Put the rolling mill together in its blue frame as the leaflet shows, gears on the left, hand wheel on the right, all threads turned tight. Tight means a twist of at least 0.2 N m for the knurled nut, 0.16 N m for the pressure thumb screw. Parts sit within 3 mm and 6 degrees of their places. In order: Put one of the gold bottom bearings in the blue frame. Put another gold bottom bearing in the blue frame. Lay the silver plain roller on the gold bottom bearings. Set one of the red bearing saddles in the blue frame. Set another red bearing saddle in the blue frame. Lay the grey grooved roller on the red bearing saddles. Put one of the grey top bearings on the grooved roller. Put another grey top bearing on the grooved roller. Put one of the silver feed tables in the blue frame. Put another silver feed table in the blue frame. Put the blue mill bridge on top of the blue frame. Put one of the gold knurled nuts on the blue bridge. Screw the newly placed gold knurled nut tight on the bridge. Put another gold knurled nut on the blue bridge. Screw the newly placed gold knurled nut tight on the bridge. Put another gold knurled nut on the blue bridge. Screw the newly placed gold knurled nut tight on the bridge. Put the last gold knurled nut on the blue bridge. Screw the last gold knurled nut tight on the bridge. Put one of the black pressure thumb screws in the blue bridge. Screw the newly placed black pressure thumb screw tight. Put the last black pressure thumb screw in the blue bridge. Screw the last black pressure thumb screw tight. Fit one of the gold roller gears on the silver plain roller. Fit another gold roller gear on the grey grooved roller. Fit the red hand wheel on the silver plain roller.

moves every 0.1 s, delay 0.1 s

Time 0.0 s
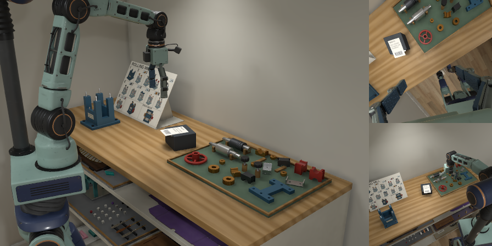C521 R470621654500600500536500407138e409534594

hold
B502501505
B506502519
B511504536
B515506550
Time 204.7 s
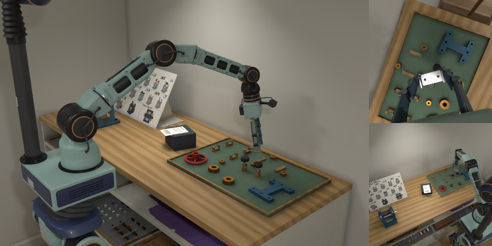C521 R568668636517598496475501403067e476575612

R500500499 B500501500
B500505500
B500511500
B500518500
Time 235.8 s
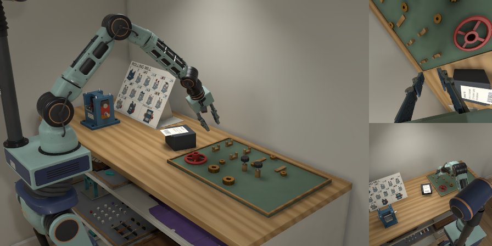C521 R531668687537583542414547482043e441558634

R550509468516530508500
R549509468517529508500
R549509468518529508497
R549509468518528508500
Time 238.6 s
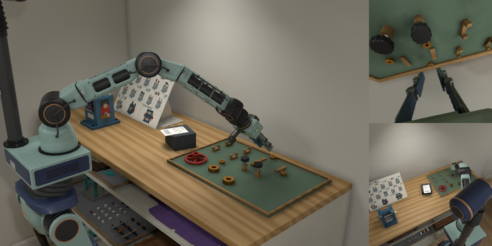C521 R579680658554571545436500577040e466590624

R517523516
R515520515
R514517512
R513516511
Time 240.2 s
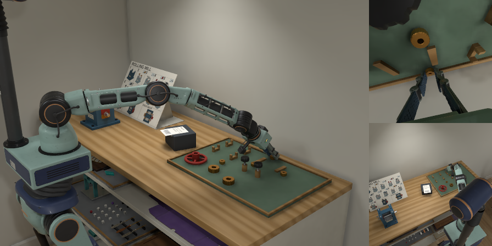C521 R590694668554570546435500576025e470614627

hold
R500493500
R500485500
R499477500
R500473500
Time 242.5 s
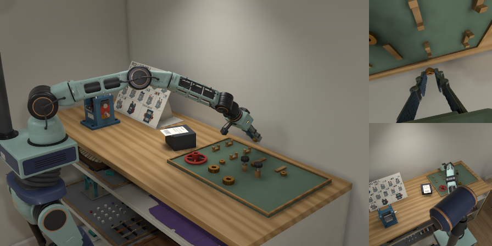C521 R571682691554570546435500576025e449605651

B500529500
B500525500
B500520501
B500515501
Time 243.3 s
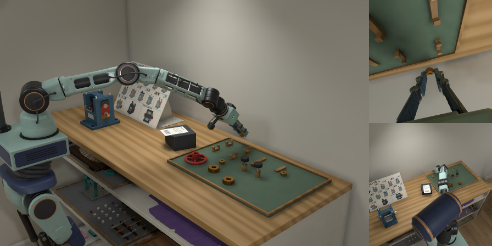C521 R561682703554570546435500576025e440605662

hold
hold
R493498504499498500500
R484496509498496501500
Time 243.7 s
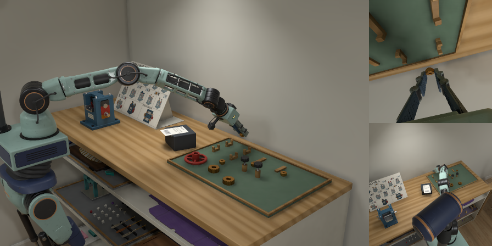C521 R560682703553571546434500575025e440604662

R470492517496494502500
R458490523495491503500
R450488528494488503500
R446488530494486504500
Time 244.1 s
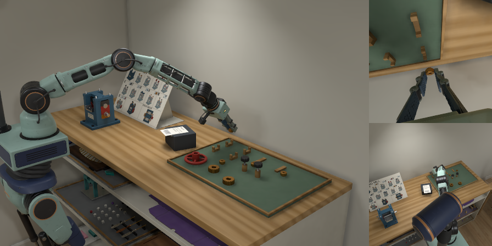C521 R543678713546575548425503566025e433587668

R446487530494486504500
R445487531495486503500
R446487530496486503500
R445488531496486504500
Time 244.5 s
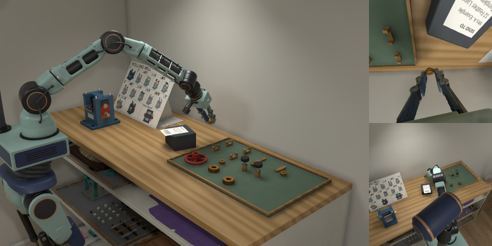C521 R519672726533580550413505549025e423572673

R446488531496486504500
R445487531497485503500
R445487530497485503500
R446487530498486503500
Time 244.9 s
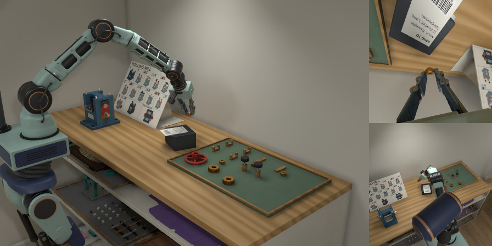C521 R495667739519584552405503530025e412563677

R445487532499485503500
R446487531499485503500
R447488530499485503500
R446488531500485503500
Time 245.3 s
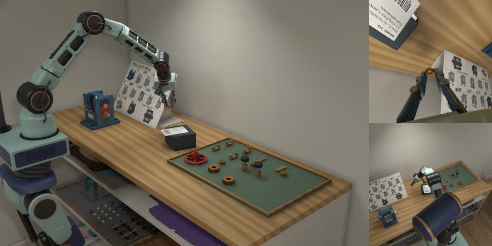C521 R474662751506585553401501511025e405558679

R446488531501486502500
R446487531502486502500
R446487530502486502500
R447487530502486503500
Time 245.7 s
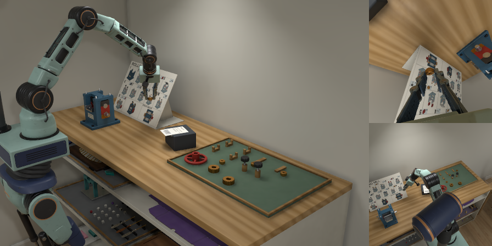C521 R448656766491584554401498487025e396552681

R446487531503486503500
R447488530504486502500
R445487530504486502500
R446487530504486502500
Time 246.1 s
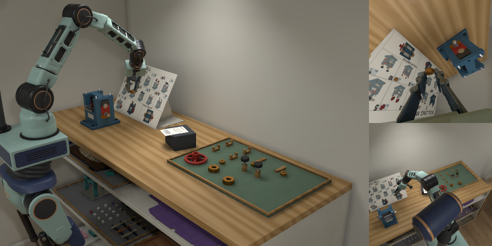C521 R426651778478581554405496468025e392551682

R447487531505486502500
R447488530506487502500
R446488530506487502500
R448488529507488502500
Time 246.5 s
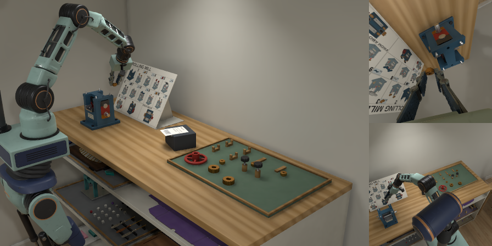C521 R403646791465576554414497449025e388551686

R456493525506490502500e493506512
R465500519505492502500
R478508512503495501500
R491513506502498501500
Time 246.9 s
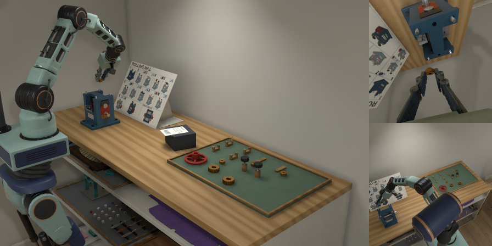C521 R385644801456571554422500437025e385554691

R498512501
R501507500
hold
R500500500
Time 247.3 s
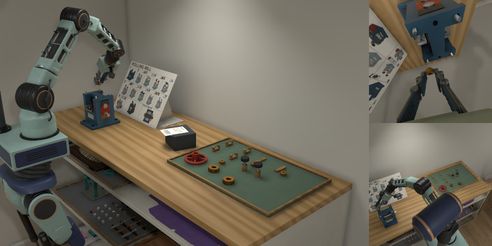C521 R384648802455571555423500436025e386556693

hold
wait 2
R500504500500499499500
R499508500
R499510500501500500500
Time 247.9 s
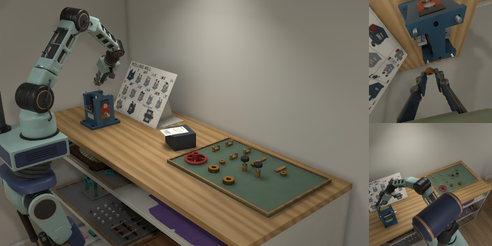C521 R383650802455571554423500436025e386557693

R499510499
R501509499
R501508500
R500506500
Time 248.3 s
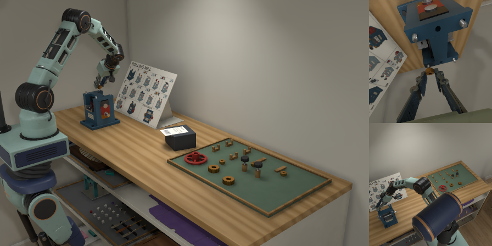C521 R383654802455570555423501436025e388558694

R500506500
hold
hold
R500502499499500500510
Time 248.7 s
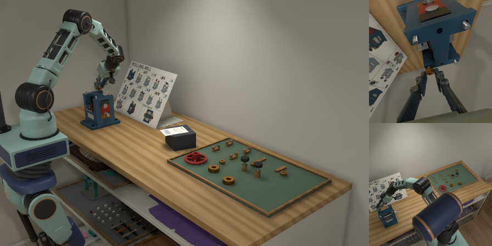C521 R383655802455570555423501436025e388559695

hold
hold
hold
R500499501500500499500
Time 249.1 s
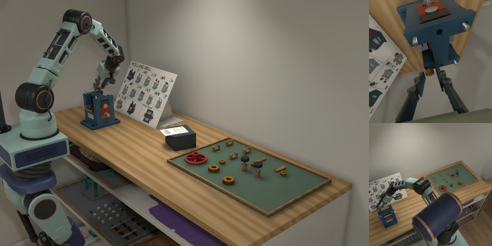C521 R383655801455571555423500436035e388559695

R500498501497500497500
R499498501493500494500
R498499502486500489500
R498500502480500483500
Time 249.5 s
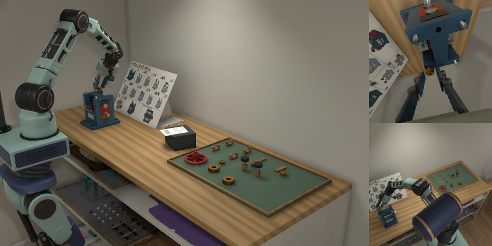C521 R383655802462580546423500436035e381558698

R498500503476500480500
R499500503475500479500
R500500502477501480500
R499501501481501483500
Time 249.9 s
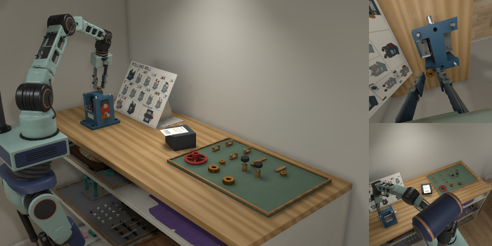C521 R383655803488598514423500436035e365568711

R499501501488500489500
R500501501493500494500
R500501500496500497500
hold
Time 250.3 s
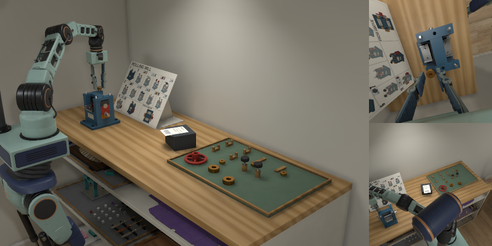C521 R382655803500600501423500436035e361578718

hold
hold
hold
R500500499501500500497
hold
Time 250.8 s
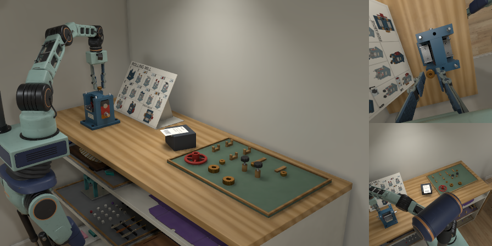C521 R382655803500600501423500436035e361577718

hold
R500500500500496500500
R500500500500477500500
R500500500500456500500
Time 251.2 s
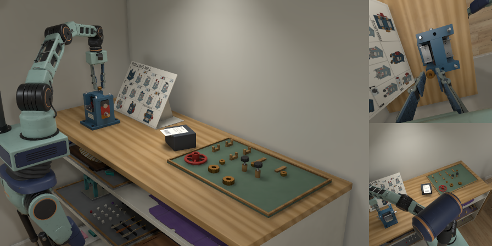C521 R382655803500600501428501431032e361576717

R500500500499447500500
R500500500500446499500
R500501500500446500500
R500500500500445500500
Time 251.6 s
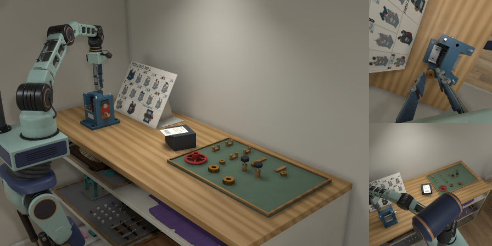C521 R382655803500600501498501400032e365576716

R501500500500445500500
R499500500500446499500
R500500500500445499500
R500500500499444500500
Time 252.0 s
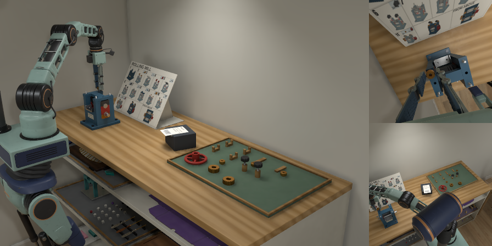C521 R382655803500600502573501432032e368575716

R500500500499446500500
R500500500500445500500
R500500500500445499500
R500500500500445499500
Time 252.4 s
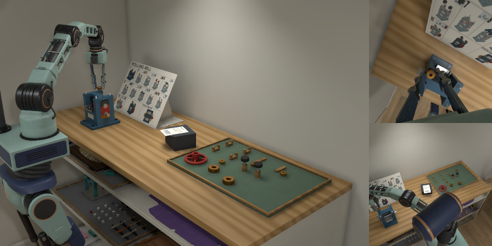C521 R382655803500600501600500498032e371576716

R499501500500445500500
R500500500500444500500
R500500500500446500500
R500500500500445499500
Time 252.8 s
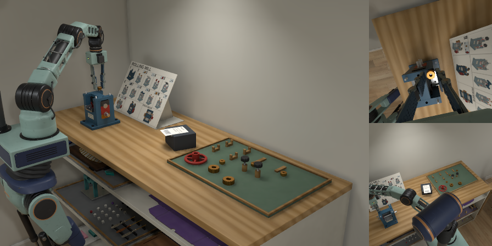C521 R382655803500600501560499580032e375577715

R500500500500445499500
R500500500500445500500
R500500500500446500500
R500500500500445499500
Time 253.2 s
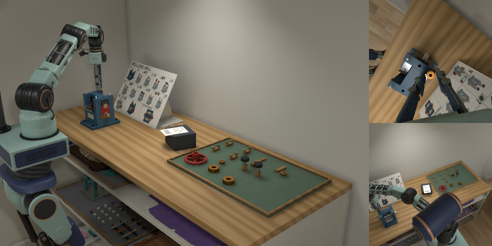C521 R382655803500600501480499598032e378578715

R500500500500446499500
R500500500500449500482
R500500500500468500500
R500500500500489500500
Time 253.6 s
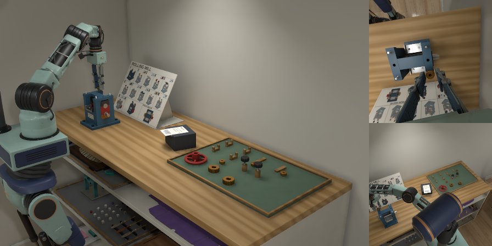C521 R382655803500600501418499557027e381579714

R499500501
hold
hold
R499500501500523500500
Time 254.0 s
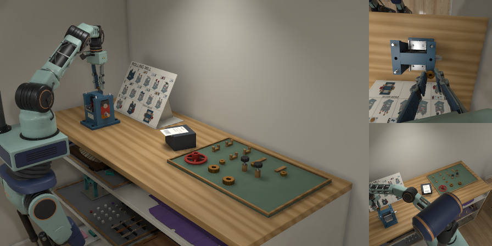C521 R383655803500600501416500554025e381579715

R499500501500547500500
R499500500500555500500
R499500500501555500500
R499500500501555500500
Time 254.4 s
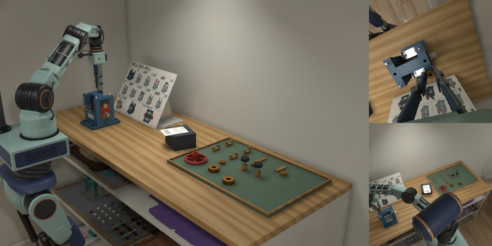C521 R383655803500600501457499590024e379578715

R499500500500555501500
R500500500500554501500
R500500500500555501500
R500500500500556500500
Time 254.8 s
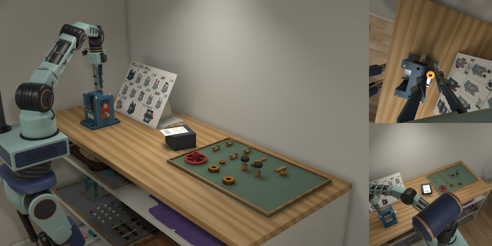C521 R382655803500600501548499588024e375577715

R500500500500554500500
R500500500500555500500
R500500500500555500500
R500500500500555500500
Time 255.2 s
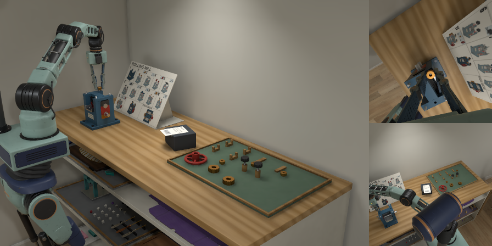C521 R382655803500600501597499522024e371576716

R500500500500555501500
R500500500500555501500
R499500500500555500500
R499500500500555500500
